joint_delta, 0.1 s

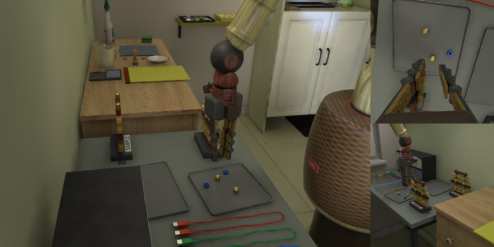R joints -2 12 41 99 -1 29 -109, 512 17 883, -2 -1 -100, 93 36 -2, 26. Torso joints 252. Base. Camera 735 781 1384, -14 -88 -46, -99 14 3

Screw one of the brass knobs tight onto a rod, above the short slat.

R497529518487501461493500 B500500500
